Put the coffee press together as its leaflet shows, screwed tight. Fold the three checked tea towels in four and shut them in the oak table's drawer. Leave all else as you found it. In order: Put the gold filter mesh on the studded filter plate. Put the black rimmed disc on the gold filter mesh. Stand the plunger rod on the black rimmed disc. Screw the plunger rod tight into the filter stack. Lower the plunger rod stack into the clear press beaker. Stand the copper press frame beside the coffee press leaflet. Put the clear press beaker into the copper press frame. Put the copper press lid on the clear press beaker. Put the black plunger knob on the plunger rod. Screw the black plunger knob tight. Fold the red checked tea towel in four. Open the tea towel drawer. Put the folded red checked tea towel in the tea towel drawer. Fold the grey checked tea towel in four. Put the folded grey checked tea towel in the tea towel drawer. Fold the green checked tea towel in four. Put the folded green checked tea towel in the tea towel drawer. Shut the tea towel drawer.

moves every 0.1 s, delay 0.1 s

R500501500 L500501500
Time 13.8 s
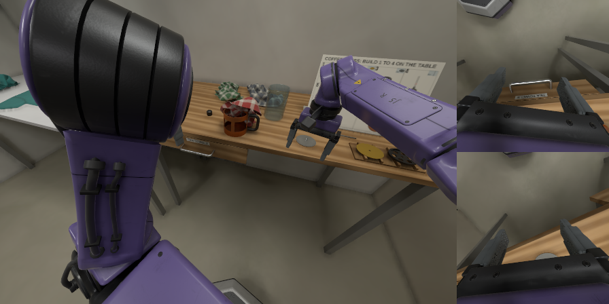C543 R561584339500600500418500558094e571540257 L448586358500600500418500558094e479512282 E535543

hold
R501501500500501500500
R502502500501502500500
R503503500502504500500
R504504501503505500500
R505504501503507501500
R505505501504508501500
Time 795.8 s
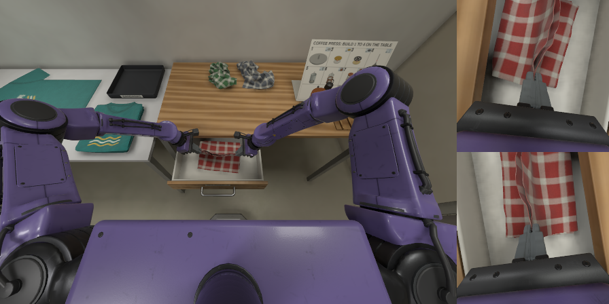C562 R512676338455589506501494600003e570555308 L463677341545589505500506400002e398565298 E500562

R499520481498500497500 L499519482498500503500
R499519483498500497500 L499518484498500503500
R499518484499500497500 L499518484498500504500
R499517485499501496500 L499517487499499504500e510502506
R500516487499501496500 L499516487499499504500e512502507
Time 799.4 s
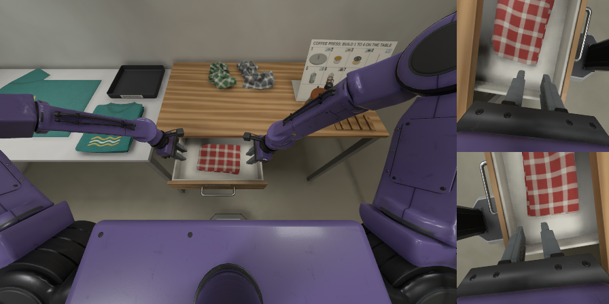C562 R523654322462592504501496600031e572530296 L450654326537593503500504400030e391542285 E500562

R505481500 L495481500
R503490500 L498490500
hold
hold
hold
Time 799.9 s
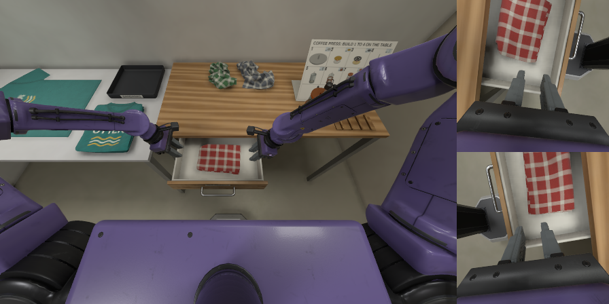C562 R525646322462592503501497600031e574523290 L448646326537593503500503400030e387538278 E500562

hold
B506500506
B518500516
B533501530
L498503504 B545502542
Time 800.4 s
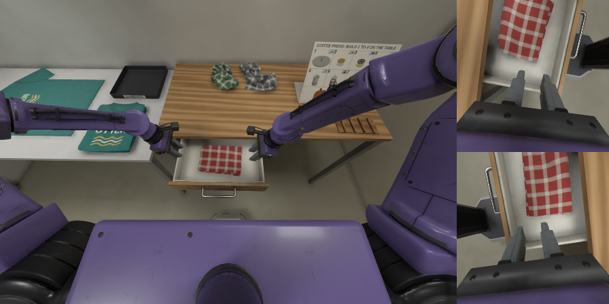C562 R525646323462592504501496600031e574523290 L448646327537593503500504400030e388539280 E500562

R498503506 B555503552
B563503557
B567503559
B566504560
B562503558
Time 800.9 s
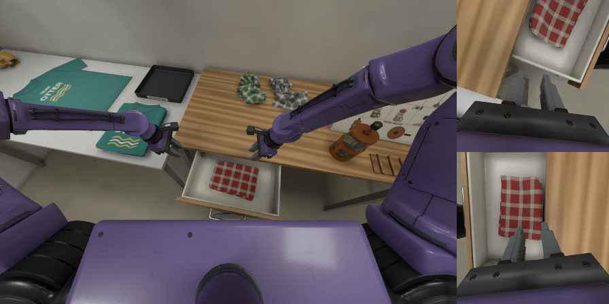C562 R525646322462592503501497600031e575523285 L448646326537593503500503400030e388538277 E500562

R499501499 L499501499 B556503551
B546502540
L500500498 B533501531
R501500497 B518501516
R502499496 L502499497
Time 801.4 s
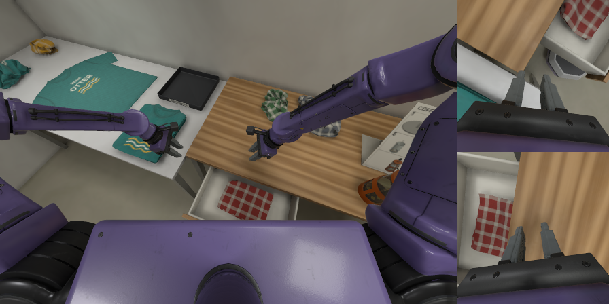C562 R525647321462593503501497600031e574523287 L448647325537593502500503400030e388538276 E500562

hold
hold
hold
hold
hold
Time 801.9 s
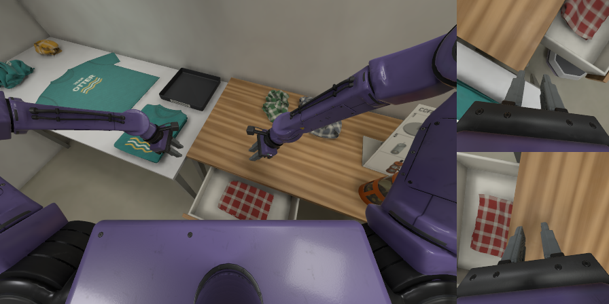C562 R525646322462592504501497600031e574523290 L448646327537593503500503400030e387539279 E500562

R499500503501500501500
R495498509504500502500
R490496521508501504500
R484493536512502506500e507508505
R482489551517503507500e510511507
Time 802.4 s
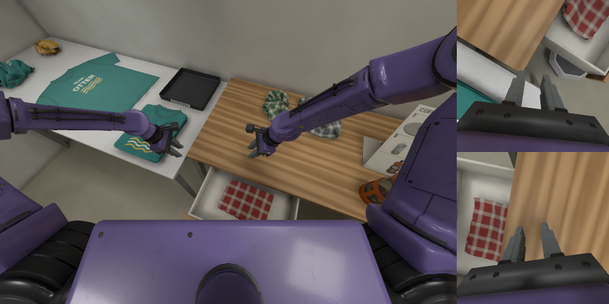C562 R523645327460591509502491600031e575523291 L448646327537593503500503400030e387539279 E500562

R482484564521505507500e513514508
R487479575525508507500
R496474584527511505500e521522510
R510471590528515501500e524524509
R528471592526519496500e525526508
